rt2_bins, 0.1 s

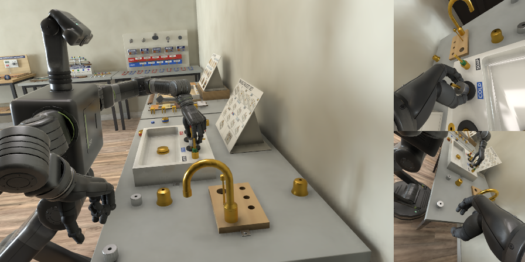R 176 -422 178, 1 1 -100, 39 92 1, 42, tips 15 18 124, 24 76 125, 6 76 125, -10 40 66, -22 39 60. L 422 156 113, 0 1 -100, -44 90 1, 32, tips 15 -23 125, 24 -70 125, 6 -70 125, -10 -40 65, -21 -39 59. Base. Camera 361 -895 519, 7 94 -33, 99 -10 -6

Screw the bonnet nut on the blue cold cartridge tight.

0 128 128 128 128 128 128 143 128 128 128 128 128 128 128 128 128 128 128 128 128 128 128 128 128 128 127 128 133 213 129 121 126 127 130 127 128 130 126 128 128 127 128 128 127 128 128 128
